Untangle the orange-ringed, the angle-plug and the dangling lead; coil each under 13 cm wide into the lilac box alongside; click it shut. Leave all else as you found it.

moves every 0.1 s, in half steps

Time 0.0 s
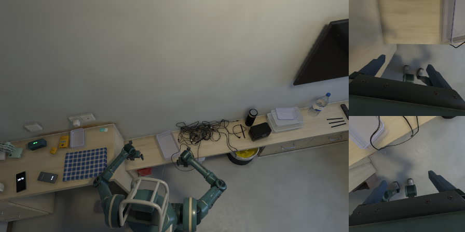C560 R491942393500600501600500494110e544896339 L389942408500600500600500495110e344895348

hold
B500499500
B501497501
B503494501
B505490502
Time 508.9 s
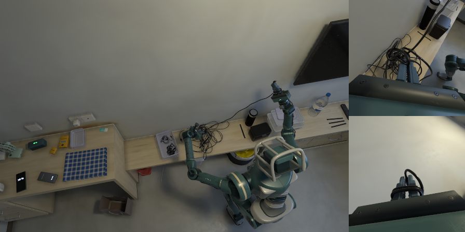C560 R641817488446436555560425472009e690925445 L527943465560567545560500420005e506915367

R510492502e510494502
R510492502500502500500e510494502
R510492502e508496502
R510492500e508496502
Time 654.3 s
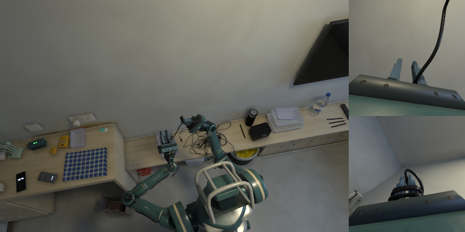C560 R490770397430430483563429533009e550874376 L459816407478466591580548537026e412845312

R501500502
hold
hold
hold
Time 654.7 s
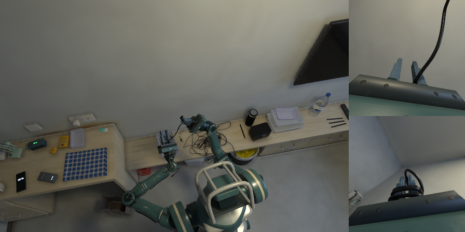C560 R491770397430430484563430533009e550874377 L459816407478466591580548537026e412845312

hold
R482512566492528492500 L495500497499488504500
R467528630481556483500 L489498493498476508500
R466552656480566473500e522494518 L489498493495470511500
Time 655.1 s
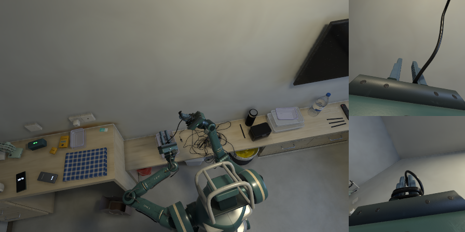C560 R487773410425434501564428525009e552874379 L458816406472466590575550543026e413845314

R471576647482564463500e509498506 L489498493494470515500
R474602634485560451500e502504499 L490498491491472519500
R480624617485552443500e505508497 L492498492490474522500
R488644594487542435500e515510499 L495496495488476524500
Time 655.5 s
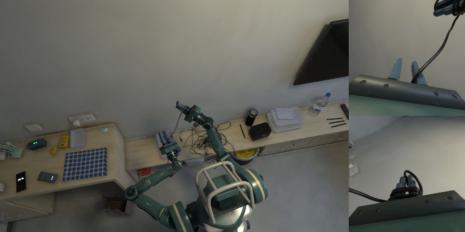C560 R482792437417462540546412510009e554874380 L456816405458466584558562553026e415844319

R494656568486530431500e526512502 L497496495488480524500
R501664537487518427500e539514507 L499496498488484524500
R508666510490506423500e549512512 L500496498488488524500
R517666481490492423500e552512513 L504496501486494523500
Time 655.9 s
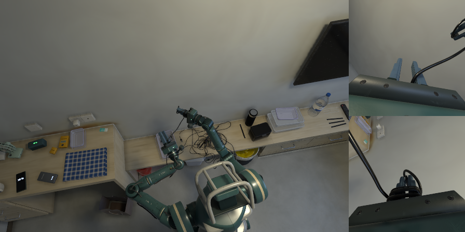C560 R481825447417509555498401515009e561877381 L456815404454466582539575554027e416841322

R521662456487480427500e555510511 L506496501486500523500
R526648426483468432500e551508508 L506496501489504522500
R532636403483458436500e548508505 L508494502491508520500
R537616379481448444500e541510502 L509494504491512519500
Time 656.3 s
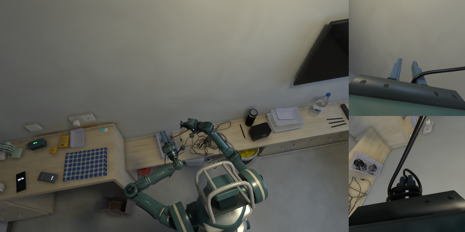C560 R486856433424554536449416519009e572879382 L457815405460466585526585546027e415838320

R539596363476440453500e533510498 L511496505492518517500
R541568347472432464500e524512494 L511496505495522513500
R541538339471428476500e536500505 L511496505498524508500
R540508333467426490500e556482524 L511498505500528500500
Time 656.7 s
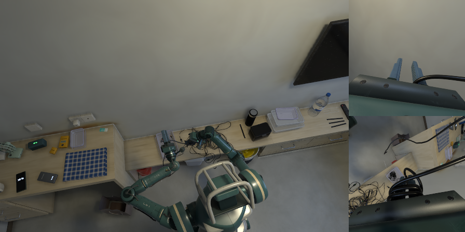C560 R493870407434575499425434506009e578881381 L460814406473466590523589540027e411835315

R540478333465428502500e558470531 L513498505499530494500
R537448338460432513500e531482516 L511500505501530488500
R533420345457434523500 L511500505502532484500
R527394364455442534500 L509502504501530480500
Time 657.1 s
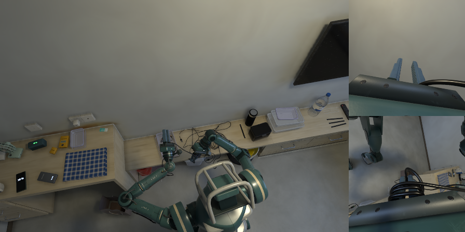C560 R501865375444567451429431487009e585878385 L462814407490466593535587535026e408835308

R522374382454450545500 L505502503501528478500
R515354405454460555500 L503502503500524473500e496502485
R510338426452470561500 L501502502498520473500
R502328457452484562500 L500500502498516473500
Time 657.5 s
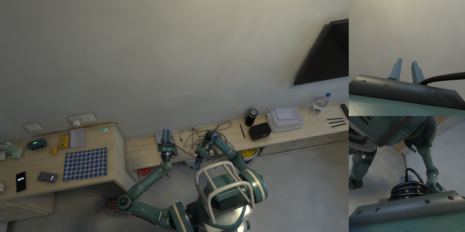C560 R504835351450524417463407496009e574882380 L464815408503466594557578527026e407837305

R497324485452496564500 L497502503499512471500
R490324516453508567500 L495504503501508471500
R483334543456520563500 L493506502500504473500
R476344572457534558500 L492504500500498473500
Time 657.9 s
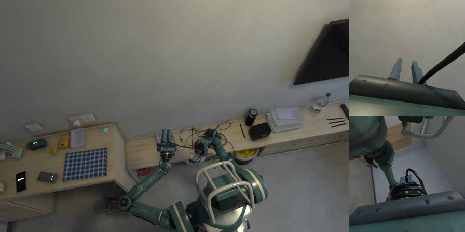C560 R502800354446475419506404526009e558881375 L463815408501466594573565523026e408840305

R473358596457544551500 L492504500500494475500
R469378620461554544500e458480494 L490504498501488478500
R465402638463562534500e487480513 L488502497503484480500
R463430652466568523500e504482519 L487502495501482486500
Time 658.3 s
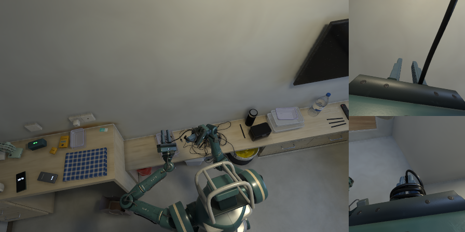C560 R495776376436440452546420540009e549876374 L461816408488466593580552529026e410844308

R463456664468572513500e506484518 L487502495500478490500
R462488666473574500500 L485500492500474498500
R464518666476574488500 L487500493499472506500
R467548661479570476500e521496517 L489498493495470511500
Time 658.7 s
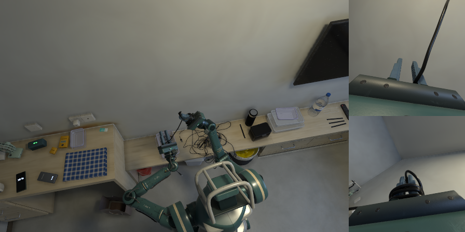C560 R487773410424435500563427525009e552874379 L458816406472466590575550543026e413845314

R472572650481566467500e507500506 L489496493494470517500
R476598632484560455500e500504498 L489496493493472521500
R482620617485552445500e503506497 L492498492490474522500
R490638592486542437500e515510499 L496498493489476522500
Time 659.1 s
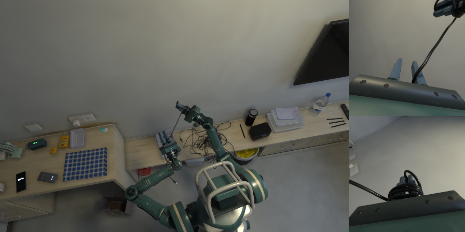C560 R481792437417462540546412511009e554874379 L456816405458466584558562554026e416844319

R496654569488532429500e526512504 L497496495488480524500
R501666539489518425500e539514507 L499496498488484524500
R507668512490506423500e547512511 L500496498486490523500
R515664481489492425500e552510513 L504496499486494523500
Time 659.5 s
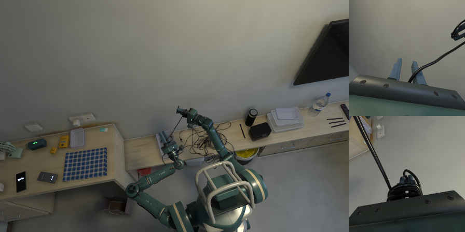C560 R481826447417509555498401515009e561877380 L456815404454466582539575553026e416841322

R521660456487480427500e554508513 L504496501488498524500
R526648426484468430500e551508510 L506496501489504522500
R532634403483458436500e546508505 L507496504489508522500
R535614379480448446500e539508501 L511494505491514519500
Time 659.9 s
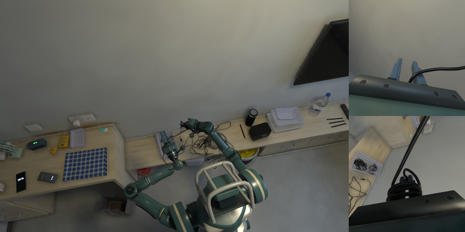C560 R486856433424554536449416519009e571880382 L457815405460466585526585546027e414838320

R538592361476440453500e532510497 L513496505494518517500
R539564347474434465500e527508498 L513496505497520512500
R539538337471428476500e544492513 L511496505498524508500
R540506335467428490500e559476527 L513498505500528502500
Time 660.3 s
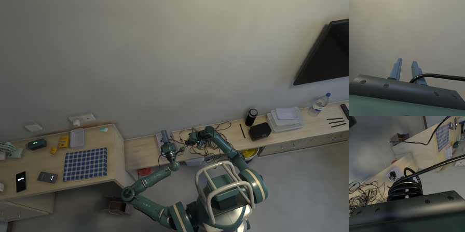C560 R493870407434575499425434506009e579881382 L460814406473466590523588541026e411835315

R540478333463428499500e555472530 L513500505499530496500
R535448338460432513500e522488511 L513500505501530488500
R530422349459436525500e502500500 L509502504502530484500
R525392362456442537500e486504497 L509502504501530480500
